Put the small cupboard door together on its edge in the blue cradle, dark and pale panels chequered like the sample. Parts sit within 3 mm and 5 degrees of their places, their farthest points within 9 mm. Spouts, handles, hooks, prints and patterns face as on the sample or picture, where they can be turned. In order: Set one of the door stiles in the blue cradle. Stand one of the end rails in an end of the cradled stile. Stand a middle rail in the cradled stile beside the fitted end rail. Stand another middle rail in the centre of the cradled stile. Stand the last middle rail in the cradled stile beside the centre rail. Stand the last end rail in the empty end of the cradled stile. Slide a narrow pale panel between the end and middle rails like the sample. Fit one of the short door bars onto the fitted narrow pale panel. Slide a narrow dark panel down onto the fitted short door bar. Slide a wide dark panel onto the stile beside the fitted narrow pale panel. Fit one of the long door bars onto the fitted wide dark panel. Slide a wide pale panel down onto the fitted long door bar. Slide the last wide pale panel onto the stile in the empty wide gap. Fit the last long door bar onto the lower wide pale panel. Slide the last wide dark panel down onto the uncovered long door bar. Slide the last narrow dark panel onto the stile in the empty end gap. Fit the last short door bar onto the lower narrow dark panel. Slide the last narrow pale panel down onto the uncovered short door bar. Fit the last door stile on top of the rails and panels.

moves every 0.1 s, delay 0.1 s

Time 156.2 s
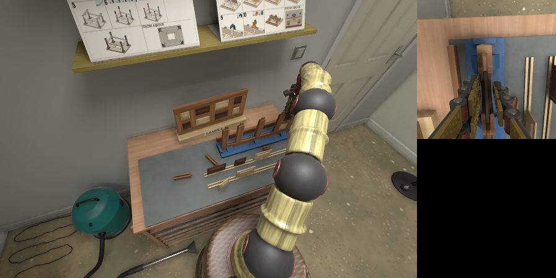C552 R617686439500600499533499406027e577589346

hold
hold
R501497499
R505497500
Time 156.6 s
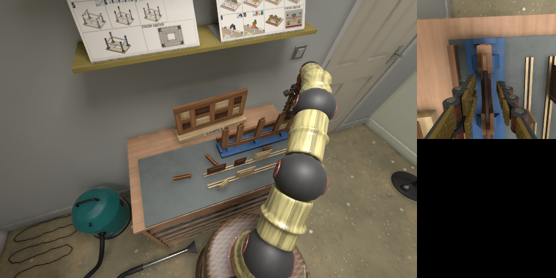C552 R617685439500600499533499406031e577589346

R510496502
R514494503500500501500
R518492505
R519493504
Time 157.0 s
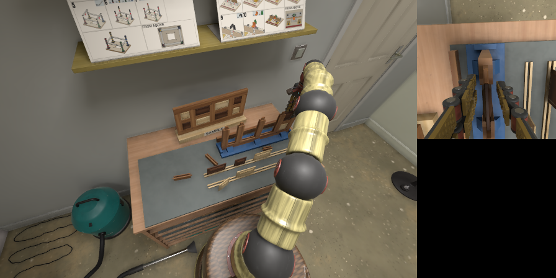C552 R622684441499600499533499406031e579591347

R516494504
R511495502501500500500
R506496501
hold
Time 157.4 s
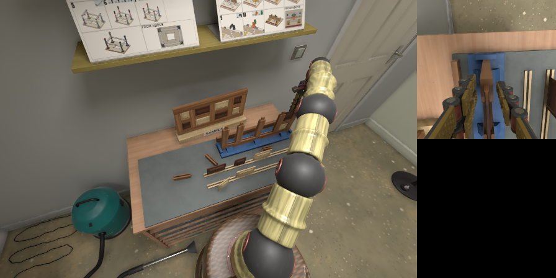C552 R628683443498600499533500406031e583597349

R500498498
hold
hold
R499498498500501500469
hold
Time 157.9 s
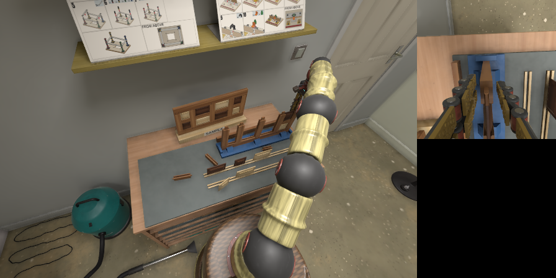C552 R628682443498600499533500406031e583597350

R499498498500500500500
hold
hold
hold
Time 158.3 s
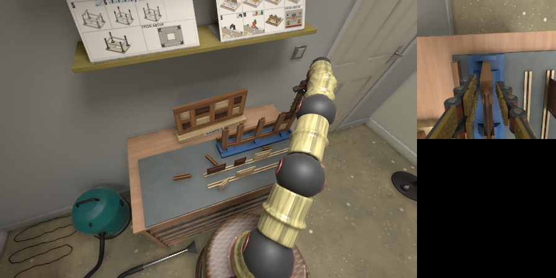C552 R628683443498600499532500405026e583598350

hold
hold
hold
hold
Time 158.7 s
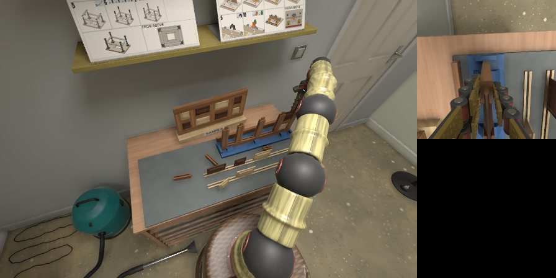C552 R628683443498600499532500405018e583598350

R498498497
R497499497501500499500
R496500496501500498500
hold
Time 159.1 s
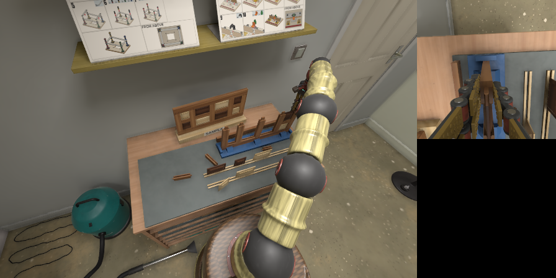C552 R628683443499600500532500405017e583596349

hold
hold
R499500498500499501514
hold
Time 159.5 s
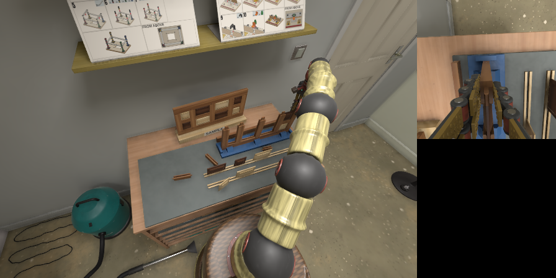C552 R628683443500600500533500405017e582595349

hold
hold
hold
R499500498500500500500
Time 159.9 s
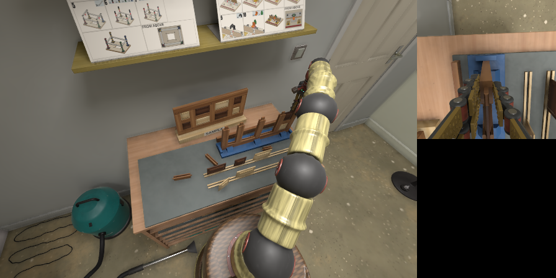C552 R628683443500600500533500406025e582595349

hold
R499497498
R499496498
R499492498
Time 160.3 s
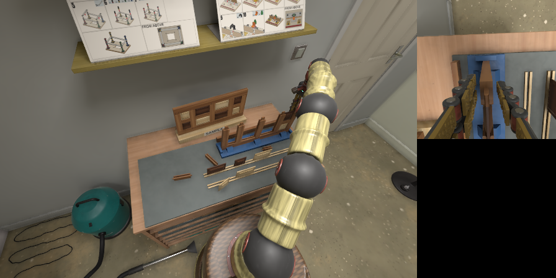C552 R628683443500600500533500406032e582595349

R499487498
R499477497
R498468493
R497462485
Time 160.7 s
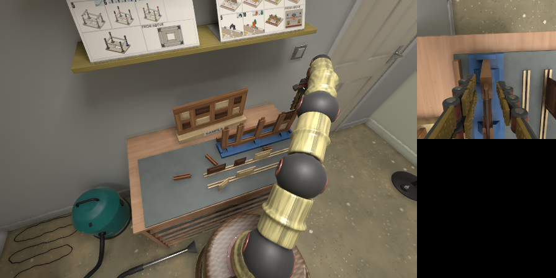C552 R627677442500600500533500406032e582593348

R496463475
R494471464
R492483456
R491500449
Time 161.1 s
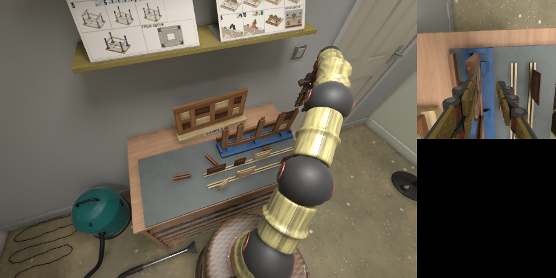C552 R626665431500600501533501406032e579579339

R490513445
R490524444
R491530446
R492537450
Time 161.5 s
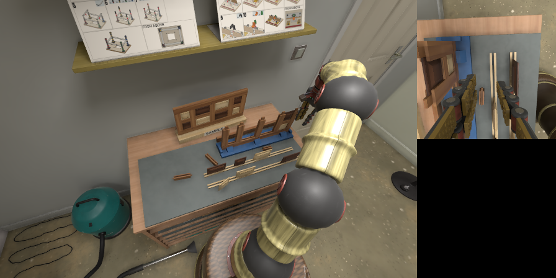C552 R622671410500600501533501406032e575565325

R492541455
R493544462
R494544469
R496540477
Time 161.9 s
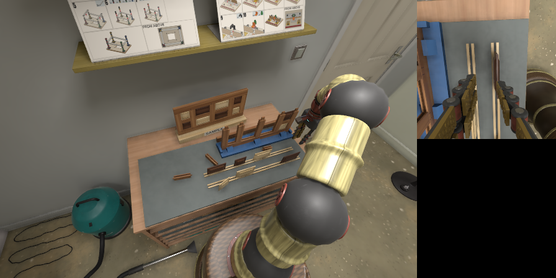C552 R620689393500600501533501406032e573563317

R497533484
R498522491
R499514494
R499505497
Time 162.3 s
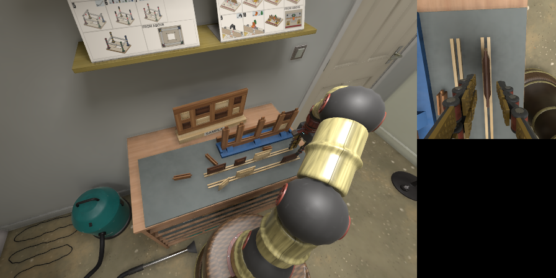C552 R619703387500600500533500405032e575567318

hold
hold
hold
R500503499
R500508499
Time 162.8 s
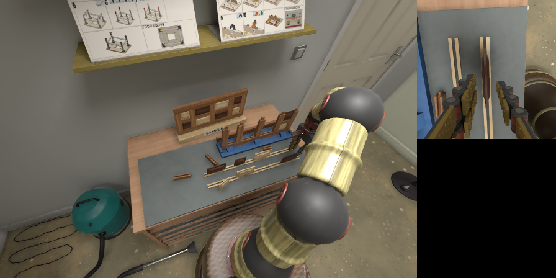C552 R619704387500600500533500405032e576567318

R499515499
R499519500
R499523499
R500522499
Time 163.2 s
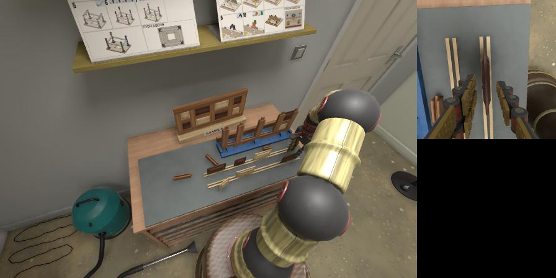C552 R619710387500600500533500405032e577570321

R500517499
R499512498
hold
R499500498
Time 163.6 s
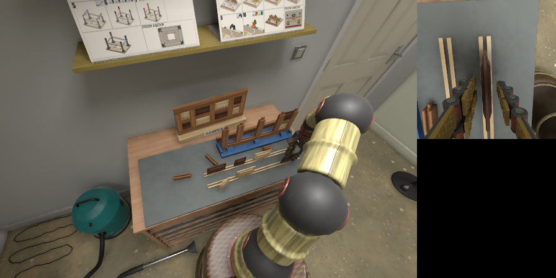C552 R619718387500600500533500405032e579575323

hold
hold
R500499499500500500476
hold
hold
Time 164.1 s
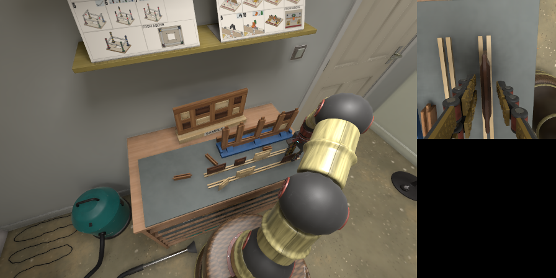C552 R619719387500600500533500405032e579575324

Re497506498
hold
hold
R499497499
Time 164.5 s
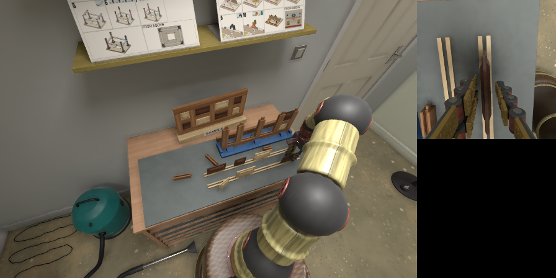C552 R619719387500600500533500405024e578576323

hold
hold
hold
hold
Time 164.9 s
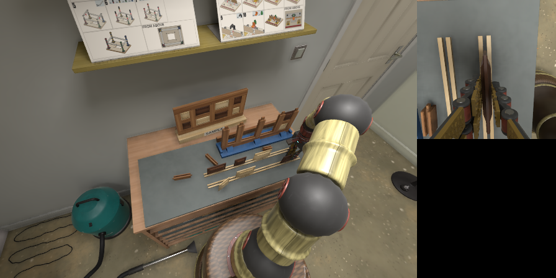C552 R619718387500600500533500405013e578576323

R500497499
R500495499
R499490500
R497485502
R494476507
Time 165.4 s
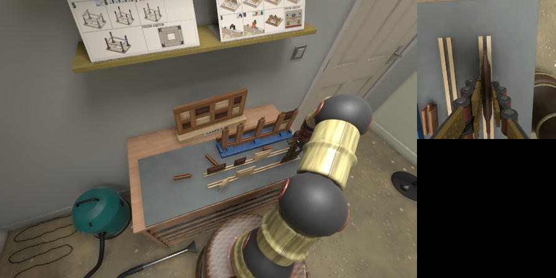C552 R619717387500600500533500405013e578575322

R491468511
R488459518
R484454523
R481452528
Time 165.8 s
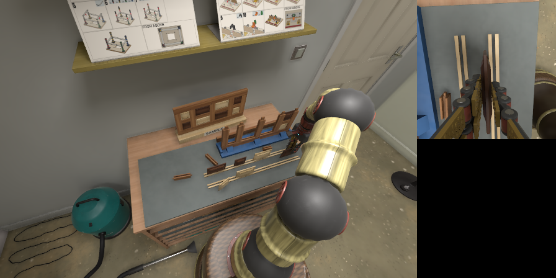C552 R615705392500600501533500406013e574570321

R480451531
R479451533
R478451534
R477452533
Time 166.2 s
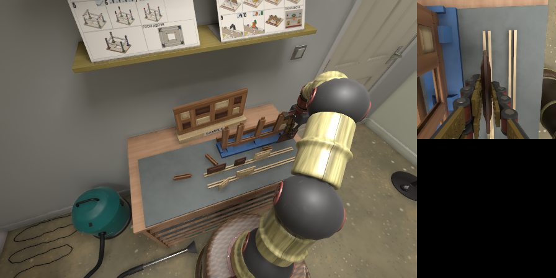C552 R608686405500600500533500406013e568564322

R477453534
R477458534
R478464532
R482472527
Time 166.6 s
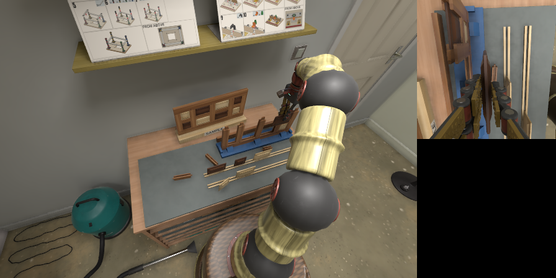C552 R597666422500600500533500406013e563563328

R485479521
R490489513
R494494507
R497497502
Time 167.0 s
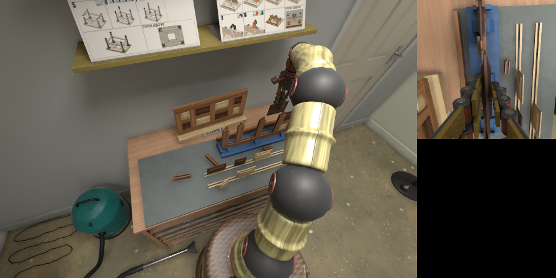C552 R592659429500600500533500406013e562564331

hold
hold
hold
R499500498499500500500
R499502498498499500500
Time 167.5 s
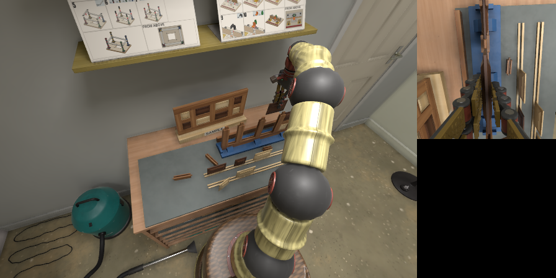C552 R591659430500600500533500406013e561565332

R499505499
R500505499
R500506498
R499507497
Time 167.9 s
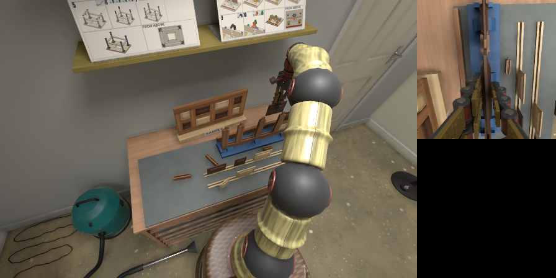C552 R591662430500600498534498406013e562566333

R499510498
R499511499
R499511498
R499510498
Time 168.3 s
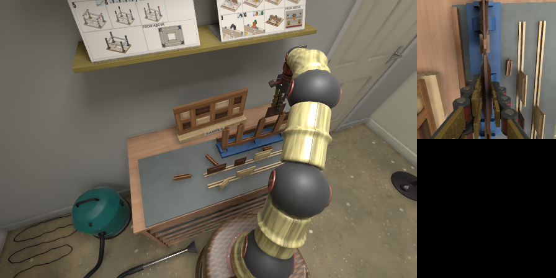C552 R591666430500600498534498406013e562567334

R500505498
hold
hold
Re499510505
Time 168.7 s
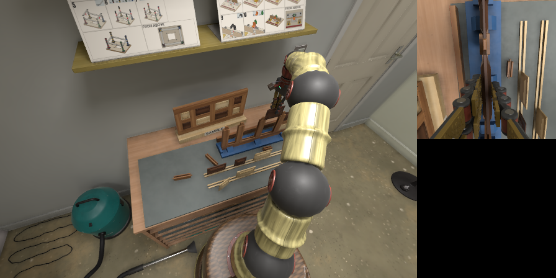C552 R591669430500600498534498406013e562568334

hold
hold
R499502499
R499507499
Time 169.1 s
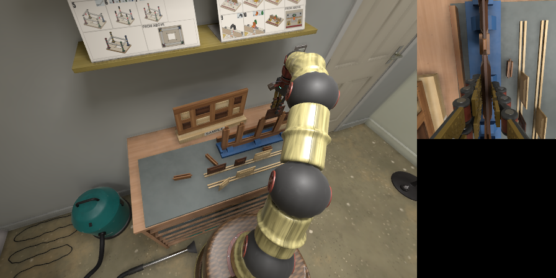C552 R591669430500600498534498406013e562569334

R499516498
R499523498
R499534498
R499541499
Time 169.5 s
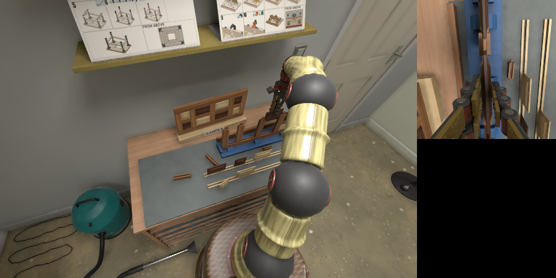C552 R591676430500600498534498406013e562571336

R499545499
R500542499500501499500
R500536498
R499529498
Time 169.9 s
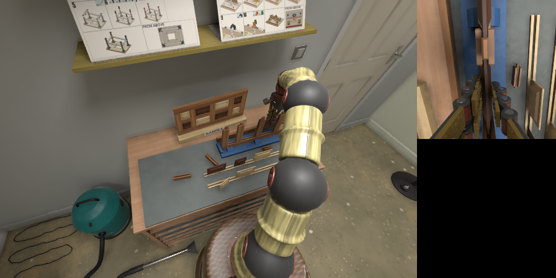C552 R591694430500600498533498406013e564579340

R499519498
R499511498
R499506498
R500505498
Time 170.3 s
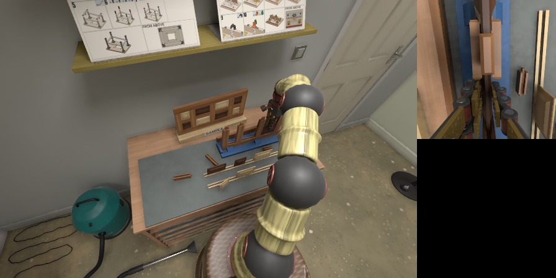C552 R591704430501600498533498406013e564583342

R500504499
R500504499
hold
hold
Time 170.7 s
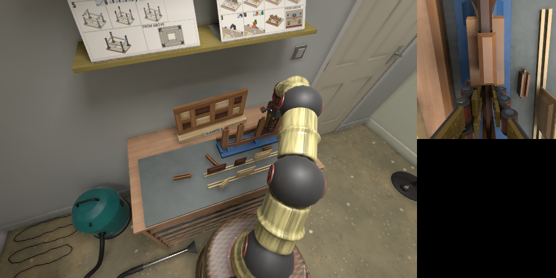C552 R591706430500600498533498406013e564585343

R499499498
hold
R499499498500500500520
hold
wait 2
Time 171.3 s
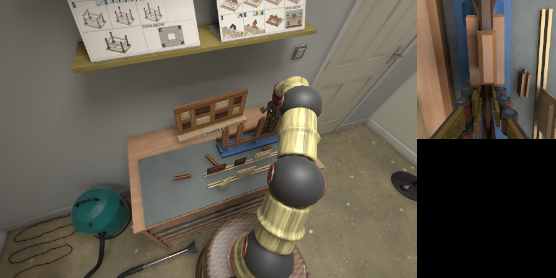C552 R591706430501600498533498406013e564585344

hold
hold
hold
hold
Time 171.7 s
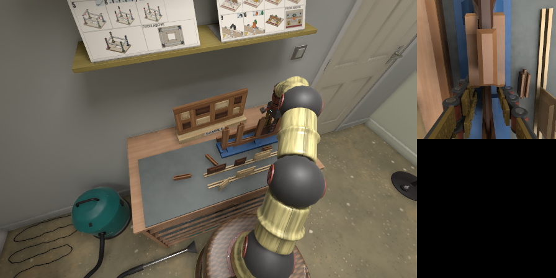C552 R591707430501600498533498406033e564585343

R500495499
R500491499
R500482499
R499471498
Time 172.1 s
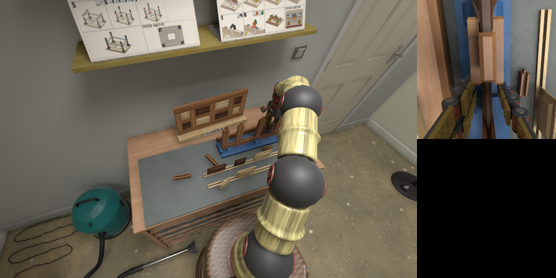C552 R591705430501600498533498406033e564584343

R499459498
R499449498
R498442498500502500500
R496439495500504500500
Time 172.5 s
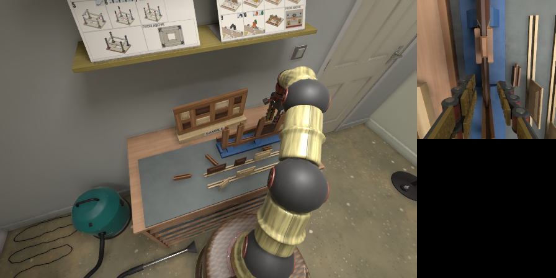C552 R591688430501600498533498405033e563577339

R491444489500506500500
R485452483500509500500
R477466475499512501500
R471480468500514500500
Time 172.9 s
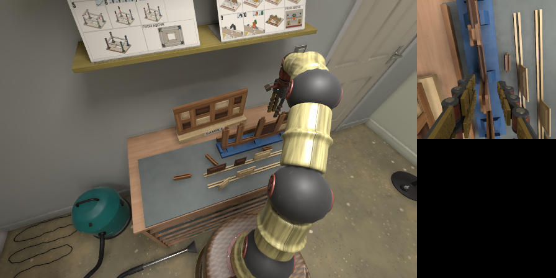C552 R587667425501600499522499403033e560565331

R466496462500516500500
R461509459500517500500
R459519459499517501500
R458526461499516501500
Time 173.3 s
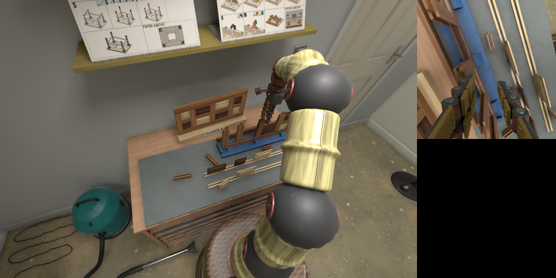C552 R573667411501600499500499400033e553555319

R457528465500516500500
R454529468500517500500
R452529472500517500500
R450530476500516501500
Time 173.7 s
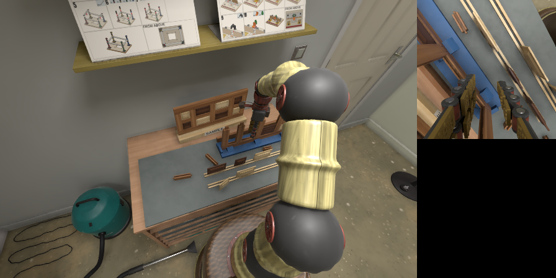C552 R552681395501600499473499404033e544552310

R448530481500516501500
R447530486500517501500
R447531490501517500500
R447532492501517500500
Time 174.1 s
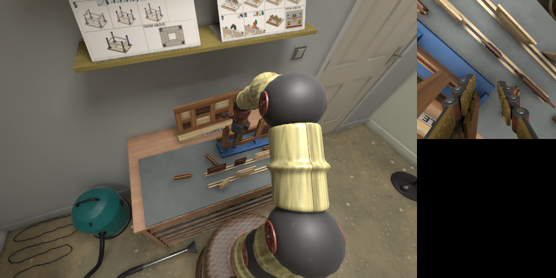C552 R534692390501600499453499412033e538554311

R449532494501516501500
R453533495500515501500
R460531497500514501500
R468527498500512501500
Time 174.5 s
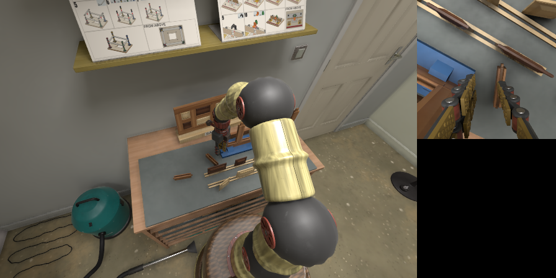C552 R512708387502600498433500426033e527562318

R478520499501509501500
R488514499501505501500
R494507500501503501500
hold
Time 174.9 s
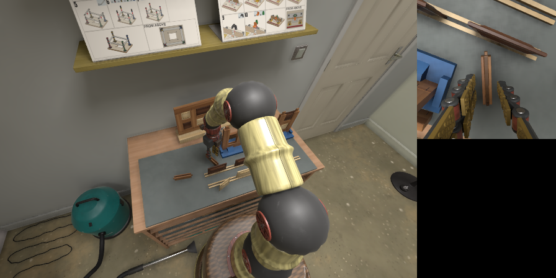C552 R505715386501600499427500432033e523566321

R500499500500500501500
hold
hold
hold
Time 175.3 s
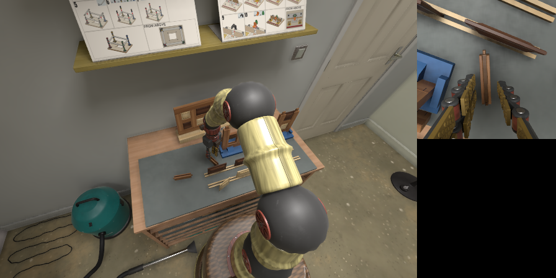C552 R505715387501600499426499432033e523566321

hold
R502498499
hold
R502499499
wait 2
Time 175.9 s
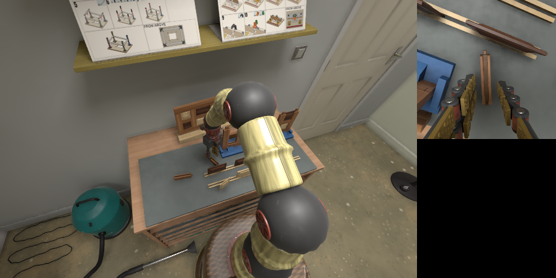C552 R505715387501600499426499432033e523566321

hold
R501502499
R501506499
R501513499
R501517500
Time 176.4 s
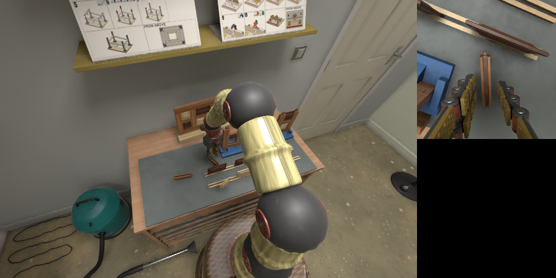C552 R505717387501600498426499432033e523567322

R501519500
R501518499
R500514499
R500510499
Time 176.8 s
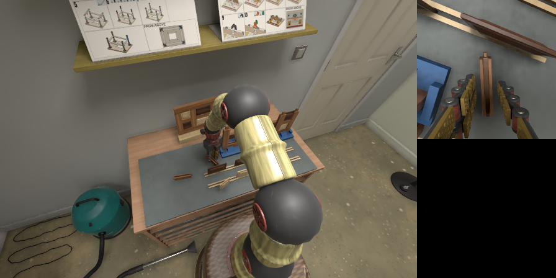C552 R505726387501600498426499432033e522573327

hold
R501500499
hold
hold
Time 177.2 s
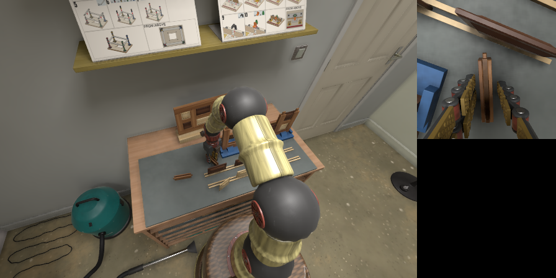C552 R505728387501600498426499432033e522574327

R501498500500501500476
hold
hold
hold
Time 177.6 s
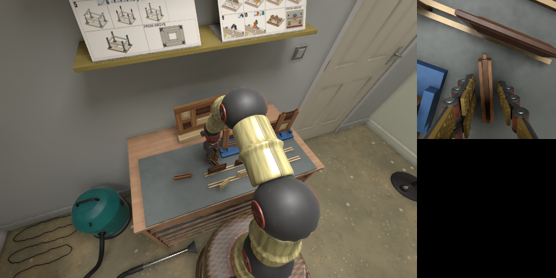C552 R505728387501600498426499433033e522574327

hold
hold
hold
hold
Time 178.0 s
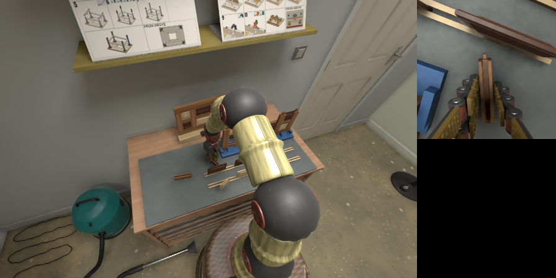C552 R505728387501600498426499433018e522574328

hold
hold
hold
R500498499
R500496499
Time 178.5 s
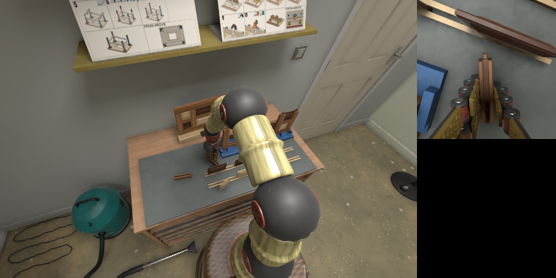C552 R505728387501600498426499433017e522574328

R501490499500498500500
R502482500500497500500
R504471500500495500500
R507463499500492500500
